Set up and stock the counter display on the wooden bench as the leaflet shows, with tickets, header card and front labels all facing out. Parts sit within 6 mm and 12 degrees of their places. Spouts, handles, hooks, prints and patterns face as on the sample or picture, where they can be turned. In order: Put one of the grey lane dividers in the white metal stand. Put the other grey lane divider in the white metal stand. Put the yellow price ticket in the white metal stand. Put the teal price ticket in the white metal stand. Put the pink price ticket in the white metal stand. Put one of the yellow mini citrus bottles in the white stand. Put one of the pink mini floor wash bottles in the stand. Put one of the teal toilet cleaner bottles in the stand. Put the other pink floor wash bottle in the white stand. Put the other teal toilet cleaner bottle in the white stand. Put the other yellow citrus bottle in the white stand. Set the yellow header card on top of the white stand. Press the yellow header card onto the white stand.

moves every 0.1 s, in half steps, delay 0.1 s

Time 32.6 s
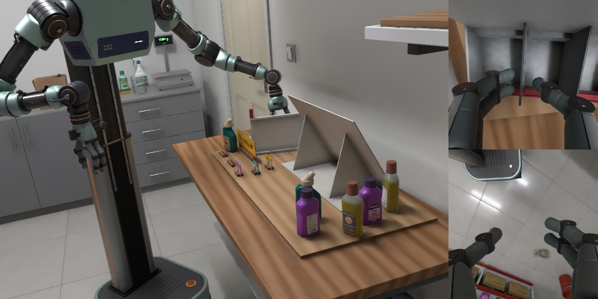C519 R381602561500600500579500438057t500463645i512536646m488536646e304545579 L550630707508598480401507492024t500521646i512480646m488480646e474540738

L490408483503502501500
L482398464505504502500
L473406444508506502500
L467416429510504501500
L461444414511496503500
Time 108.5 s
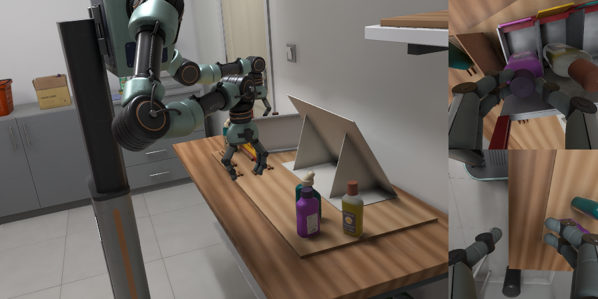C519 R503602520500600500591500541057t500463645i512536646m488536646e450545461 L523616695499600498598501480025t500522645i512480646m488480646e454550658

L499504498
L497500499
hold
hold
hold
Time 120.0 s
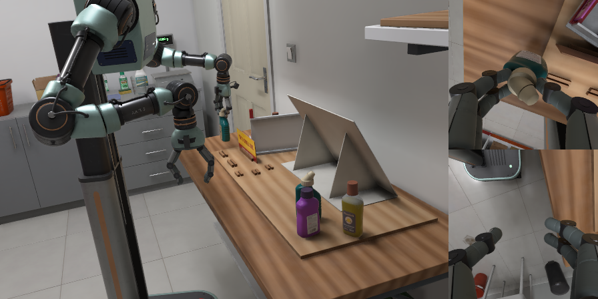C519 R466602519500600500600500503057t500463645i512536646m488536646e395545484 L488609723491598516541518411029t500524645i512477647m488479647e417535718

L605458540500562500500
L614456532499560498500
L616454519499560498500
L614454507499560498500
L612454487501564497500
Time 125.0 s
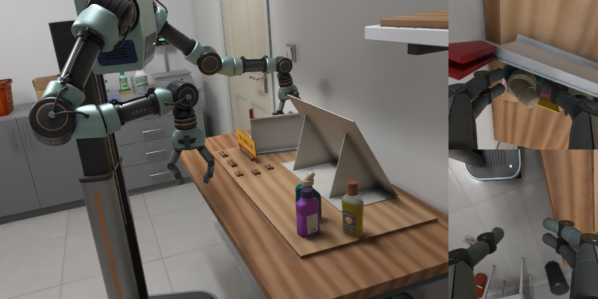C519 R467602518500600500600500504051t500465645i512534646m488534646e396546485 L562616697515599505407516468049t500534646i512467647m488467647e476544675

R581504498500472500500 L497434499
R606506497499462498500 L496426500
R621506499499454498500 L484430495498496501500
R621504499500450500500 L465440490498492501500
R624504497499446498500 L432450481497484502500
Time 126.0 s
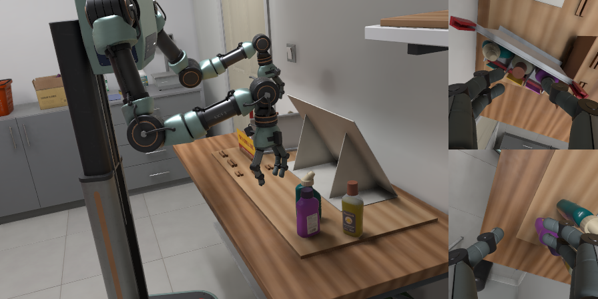C519 R526606517500600501566500575052t500465645i512534646m488534646e451563515 L534591689512599504415513449050t500534646i512467647m488467647e448558686

R586504498499466498500 L382500465499510507500
R565506498499474498500 L378506463499522510500
R536514496498484497500 L376512464499530510500
R512520498 L377516466499532507500
R499514498 L380520466499532507500
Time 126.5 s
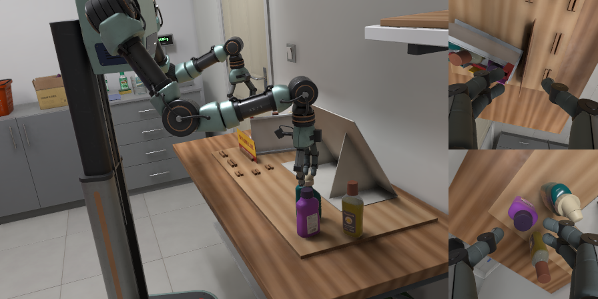C519 R544609517500600500546500589052t500465645i512534646m488534646e465558519 L503592680507600503407507463050t500534646i512467647m488467647e421557695

L382524465498532508500
L388526469497528506500
L394526470498526505500
L407524474498522505500
L426520479497518504500
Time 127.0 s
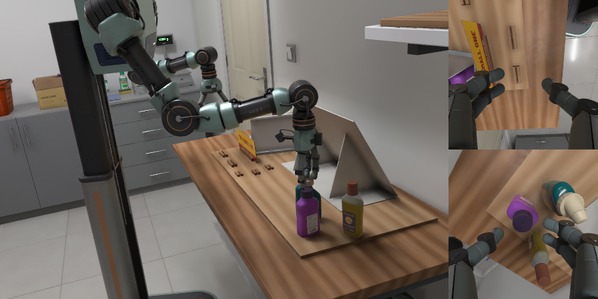C519 R544610517501600500546500589052t500465645i512534646m488534646e464558519 L473599671502600501401502489050t500534646i512467647m488467647e397548701

L448514486499512503500
L466508492501508502500
L481504495
hold
hold
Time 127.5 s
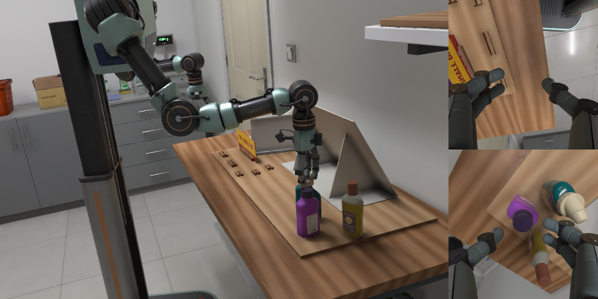C519 R544610517501600500546500589052t500465645i512534646m488534646e465558519 L463602668500600501400500498050t500534646i512467647m488467647e389545700

hold
R497514499
R496532500501502502500
R496536500
R497530499500502500500
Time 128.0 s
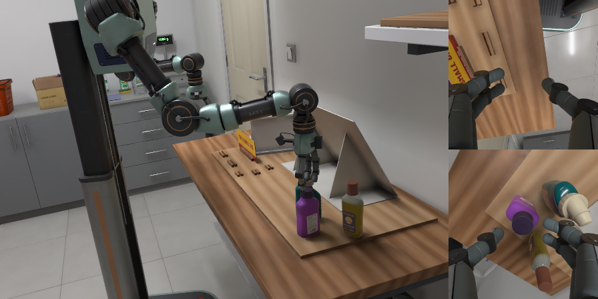C519 R544614517500600500547500588052t500465645i512534646m488534646e465558520 L463602668500600500400500497050t500534646i512467647m488467647e390545700

R497522499
R497518499
R497510499
hold
hold
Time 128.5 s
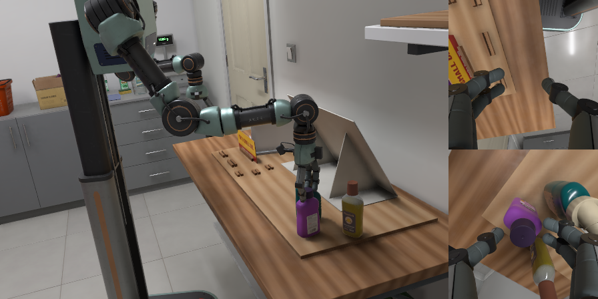C519 R544619517500600500548500588052t500465645i512534646m488534646e464558520 L463602668500600500400500497050t500534646i512467647m488467647e390545700

hold
Rt500505500i500496500m500496500
hold
Rt500505500i500496500m500496500
Rt500505500i500496500m500496500
Rt500505500i500496500m500496500
Rt500505500i500496500m500496500
Rt500505500i500496500m500496500
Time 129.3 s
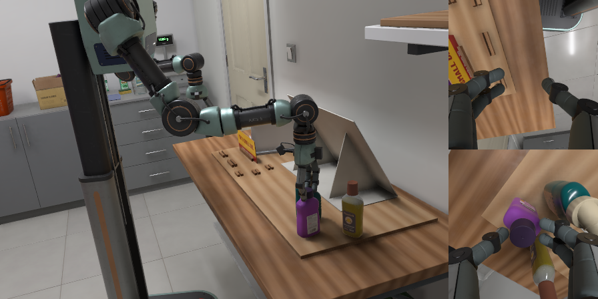C519 R544619517500600500548500588037t500473645i512528646m488528646e464558520 L463602668500600500400500497050t500534646i512467647m488467647e390545700

Rt500499500i500496500m500496500
Rt500499500i500496500m500496500
Ri500496500m500496500
Ri500496501m500496501
Ri500496501m500496501
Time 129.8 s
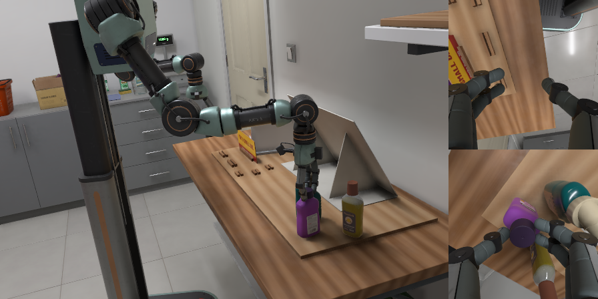C519 R544619517500600500548500588030t500474646i512521647m488521647e464558520 L463602668500600500400500497050t500534646i512467647m488467647e390545700

Ri500495500m500496500
R497498499i500494500m500494500
Rt500504499i500497499m500497499
Rt500511497i500493497m500493497
Rt500518494i500489495m500489495
Rt500519493i500488495m500488495
R497490499t500518494i500487496m500487496
R498476501
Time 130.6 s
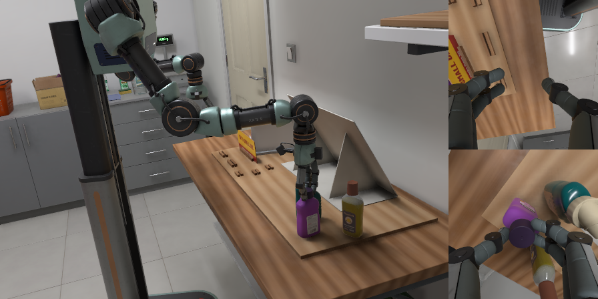C519 R544619517500600500548500588026t500475645i512518646m488518646e464559520 L463602668500600500400500497050t500534646i512467647m488467647e390545700

R499456498502498495500
R496438493503496489500i500487495m500486495
R490434487506494483500
R488438484509492475500
R480436486510498474500
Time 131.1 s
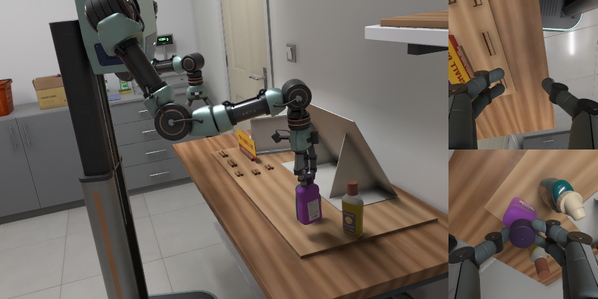C519 R543605515512599504543491590025t500476645i512518647m488518647e457560513 L463602669500600500400500498050t500534646i512467647m488467647e390545700

R471424498512508477500
R460410511514522485500
R454402521517532493500
R454408524517536497500
R458422524514534501500
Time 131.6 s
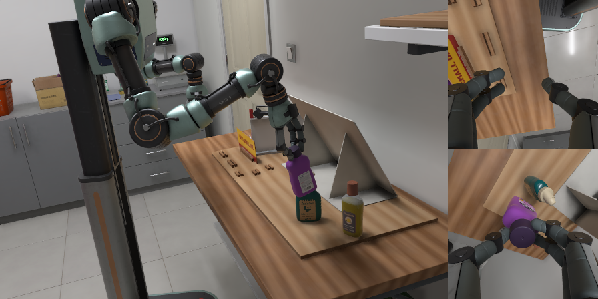C519 R534583517527596512558474577025t500476645i512518647m488518647e446559500 L463602668500600500400500497050t500534646i512467647m488467647e390545700

R469442518511526503500
R479458512509518504500
R488474507506510503500
R493488504503504501500
hold
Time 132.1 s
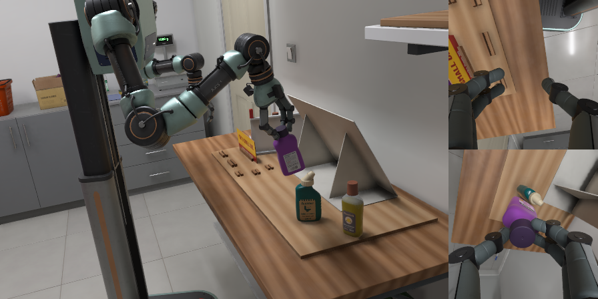C519 R529574520526595514570471566025t500476645i512518647m488518647e446558496 L463602668500600500400500497050t500534646i512467647m488467647e390545700

hold
B500501503
B500503510
B500505521
R499496503 B500508532
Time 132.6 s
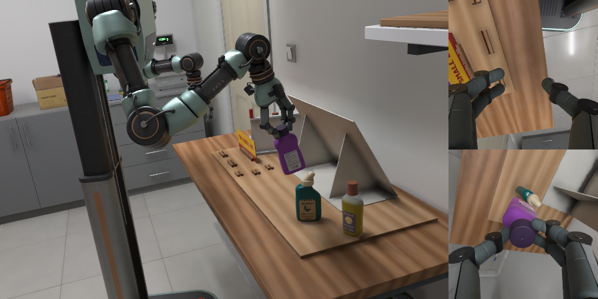C519 R531574524526595515568471568025t500476645i512518647m488518647e449558498 L461602671500600501400500495050t500534646i512467647m488467647e386545700

B499512543
B499515553
B499516561
B498517568
B498519573
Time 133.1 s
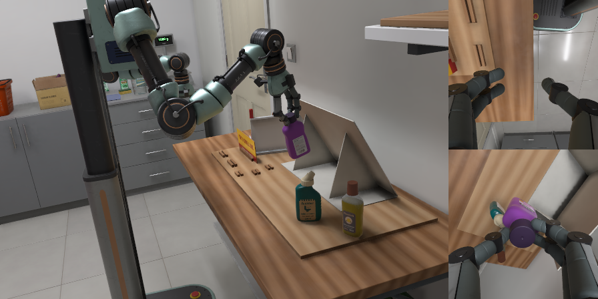C519 R541574559522596519553471580025t500476645i512518647m488518647e466558516 L443602688500600500403500475050t500534646i512467647m488467647e364545701

B498521579
B498522581
B498521580
B498521580
R496496497502500499500 B498520577
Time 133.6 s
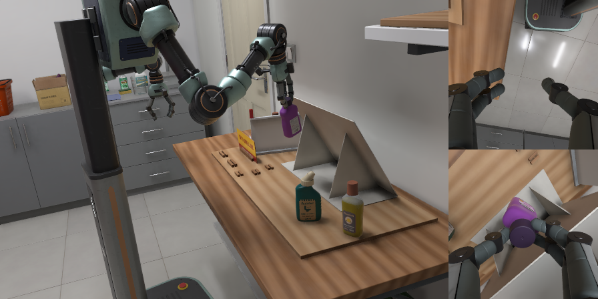C519 R542574611516596525527471592025t500476645i512518647m488518647e483558548 L411602705500600500415500448050t500534646i512467647m488467647e332545695

B498519573
B498518569
B498516561
B499514554
B500511543
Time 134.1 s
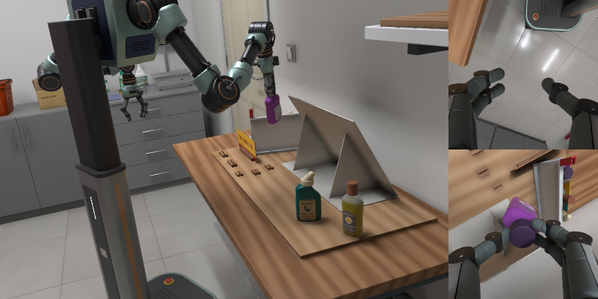C519 R532574651509595529505471596025t500476645i512518647m488518647e490557576 L382602712500600500430500429050t500534646i512467647m488467647e308545684

B500509534
L501498497500500500500 B500506523
B500503510
L500496496
hold
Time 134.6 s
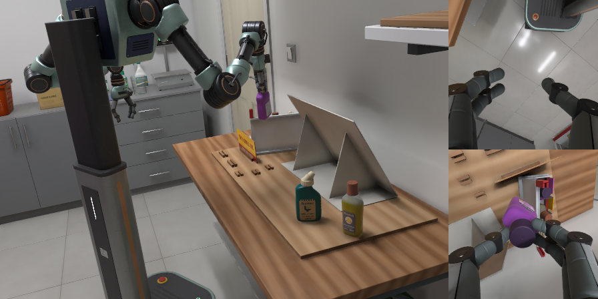C519 R527574663507595529498471596025t500476645i512518647m488518647e491557585 L373602713500600500435500424050t500534646i512467647m488467647e301544680

hold
hold
hold
R502492520502508499500
R508486543502516499500
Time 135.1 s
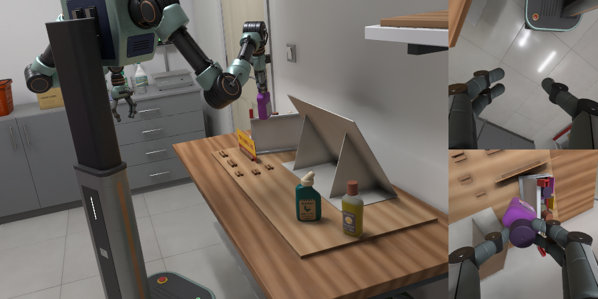C519 R528574664508595530500470595025t500476645i512518647m488518647e490558587 L374602713500600500435500424050t500534646i512467647m488467647e301545680

R515480572503524501500
R517478591504530503500
R514482607502536503500
R505490612498540505500
R490508609493542508500
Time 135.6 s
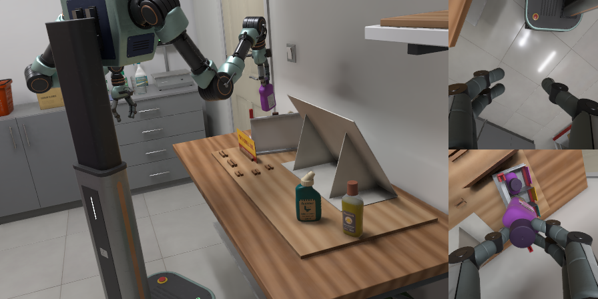C519 R532570689512595527528470591025t500476645i512518647m488518647e482558621 L374602713500600500435500424050t500534646i512467647m488467647e301545680

R474528600488544511500
R463548585485546513500
R463562569482548513500
R470574544481546515500
R480574521485542513500
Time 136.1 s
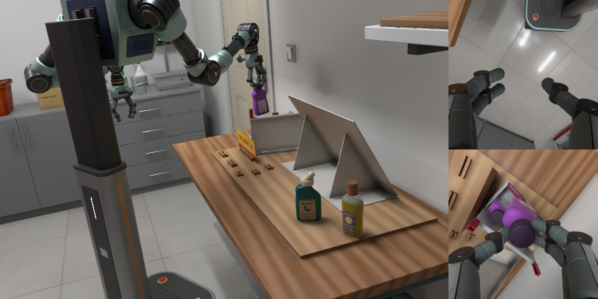C519 R524584710508599507565489575025t500476645i512518647m488518647e474548644 L373602713500600500435500424050t500534646i512467647m488467647e301544680

R489562501490532510500
R493546492494522506500
R497530486497512504500
R497520483
R499510487
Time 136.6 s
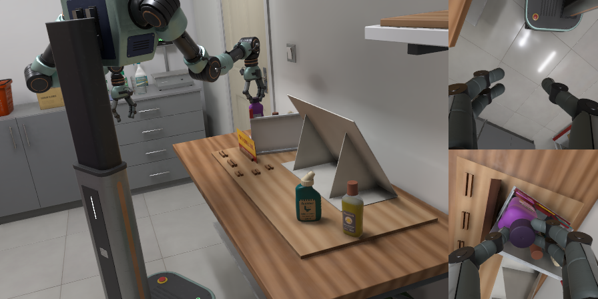C519 R523597709503600500578498562025t500476645i512518647m488518647e475547644 L373602713500600500435500424050t500534646i512467647m488467647e301544680

hold
hold
hold
hold
hold
R501494497
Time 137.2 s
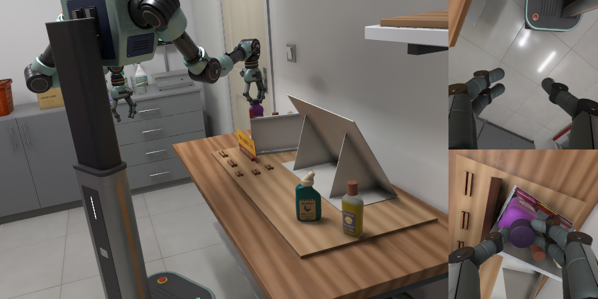C519 R523597708503600500578498562025t500476645i512518647m488518647e475548643 L373602713500600500435500424050t500534646i512467647m488467647e301544680

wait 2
R500496496
hold
R500500496
R499514494
R500532491
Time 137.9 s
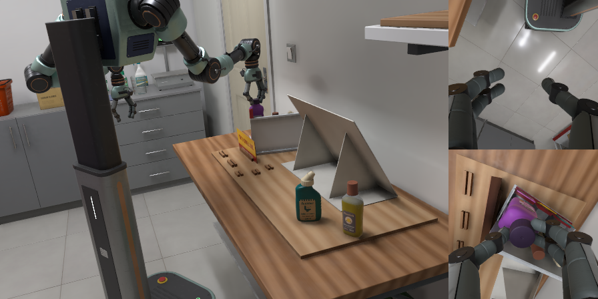C519 R523597708503600500578498562025t500476645i512518647m488518647e475548643 L373602713500600500435500424050t500534646i512467647m488467647e301544680

R500544488
R500546488
R499546489
R498544492
R500536496
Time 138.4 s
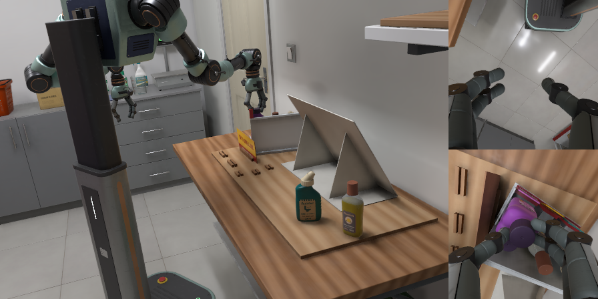C519 R523610706502600500578498562025t500476645i512518647m488518647e475550641 L373602713500600500435500424050t500534646i512467647m488467647e301544680

R500526496
R501516497
R499512498
R499506498
hold
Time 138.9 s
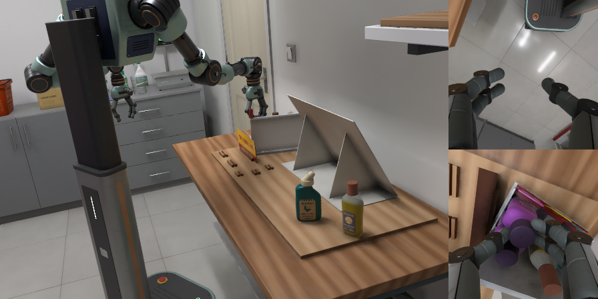C519 R523616706503600500578498562025t500476645i512518647m488518647e475550641 L373602713500600500435500424050t500534646i512467647m488467647e301544680

hold
Rt500508498i500493498m500492498
Rt500500499i500499500m500499500
Rt500499500i500501500m500502500
Rt500498500i500503500m500503500
Rt500497500i500504500m500504500
Rt500492500i500511499m500511499
Rt500490500i500513499m500513499
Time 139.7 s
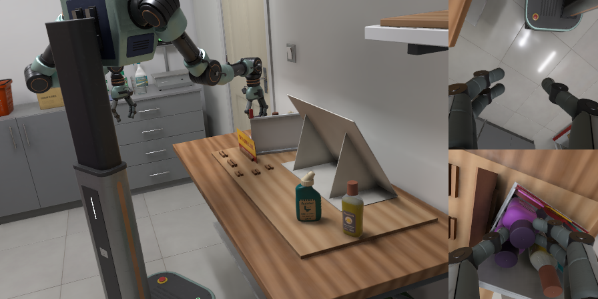C519 R523616706503600500578498562034t500472645i512522647m488522647e475550641 L373602713500600500435500424050t500534646i512467647m488467647e301544680

Rt500495501i500510500m500510500
Rt500499500m500505500
hold
R501488497
R501468497
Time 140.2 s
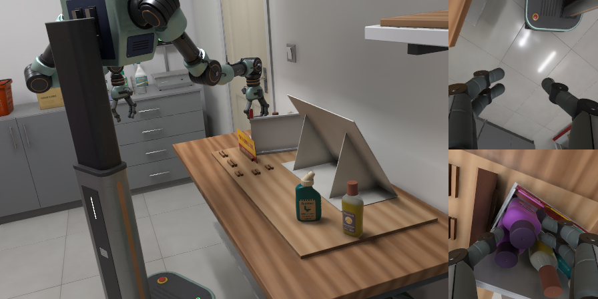C519 R523616706503600500578498562051t500466645i512533647m488534647e475550641 L373602713500600500435500424050t500534646i512467647m488467647e301544680

R501452497
R500446496
R507444484502500499500
R518440467506502499500
R533438445509504500500
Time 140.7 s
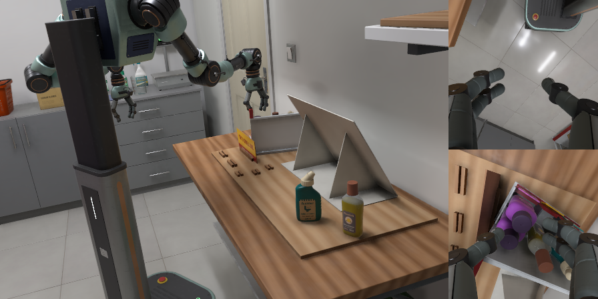C519 R524604704503600502578496562051t500466645i512533647m488534647e474552638 L373602713500600500435500424050t500534646i512467647m488467647e301544680

R546434426512506498500
R553434415515508498500
R554434412516512500500
R553434415514516501500
R549434420514520504500
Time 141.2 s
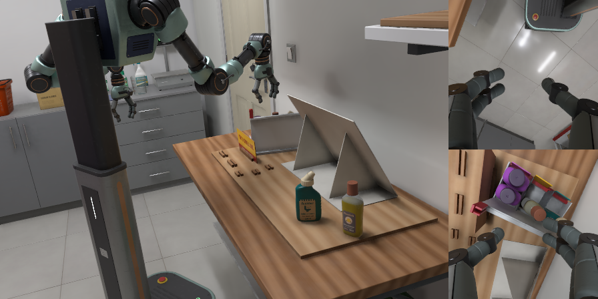C519 R536586685505599514583488555051t500466645i512533647m488534647e486557618 L373602713500600500435500424050t500534646i512467647m488467647e301544680

R542442428512522505500
R533450440510522506500
R523462455508518507500
R517472470506512503500
R508482482504508503500
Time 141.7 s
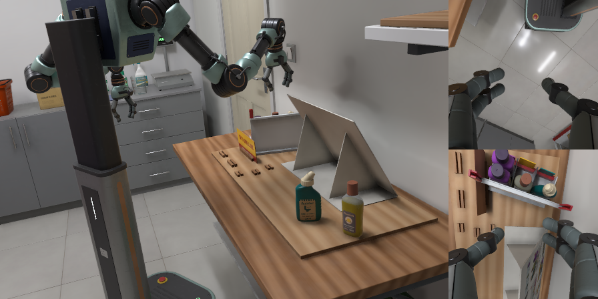C519 R546574669504597523592487538051t500466645i512533647m488534647e499552600 L374602713500600500435500424050t500534646i512467647m488467647e301545680

R502492492
hold
hold
hold
hold
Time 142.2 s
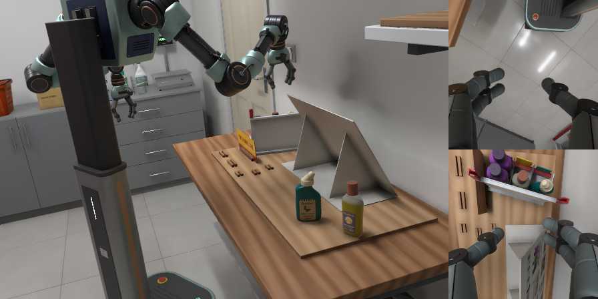C519 R547572668504597524593487535051t500466645i512533647m488534647e500552599 L374602713500600500435500424050t500534646i512467647m488467647e301545680

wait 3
B500500497
B499499487
B499497473
B498496458
R502500495 B497495446
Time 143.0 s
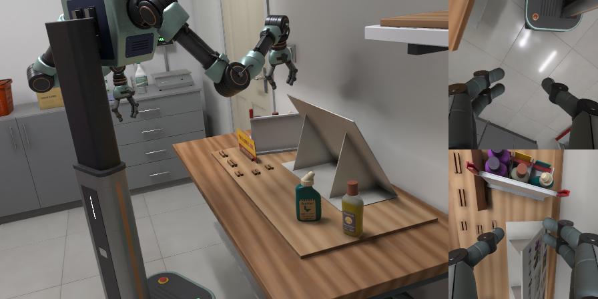C519 R549572659506597523594487531051t500466645i512533647m488534647e498552590 L378602713500600500431500428050t500534646i512467647m488467647e306544685

B496494436
B496493428
B496493426
B496493426
B496493427
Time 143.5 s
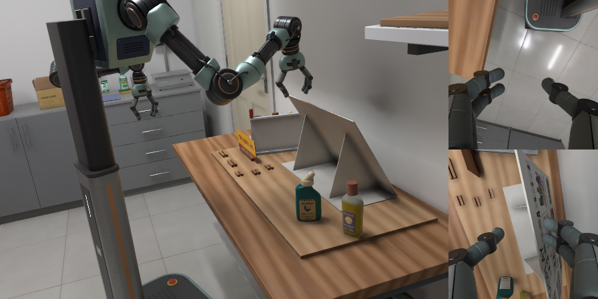C519 R555572615511597521599487506051t500466645i512533647m488534647e488552560 L403602709500600500415500447050t500534646i512467647m488467647e327545701

B497494432
B497494439
B498495451
B498497464
B499498478
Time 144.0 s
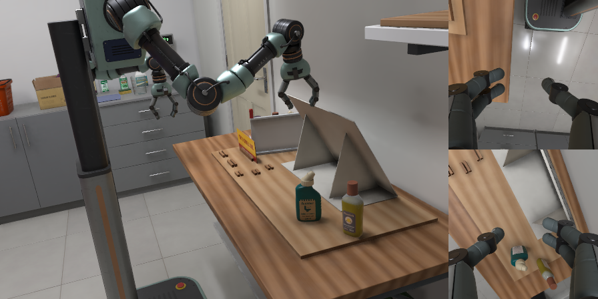C519 R552572576515597519598487484051t500466645i512533647m488534647e475552539 L424602701500600500406500467050t500534646i512467647m488467647e346545710

hold
hold
hold
hold
hold
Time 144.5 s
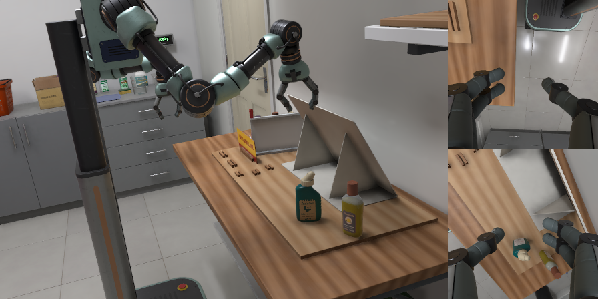C519 R551572572516597518598487482051t500466645i512533647m488534647e474552538 L426602701500600500405500469050t500534646i512467647m488467647e347545710

R495512480500506504500i500499500m500499500
R495528459500512509500
R494546437500520516500
R492560420498526522500
R491568411496534525500
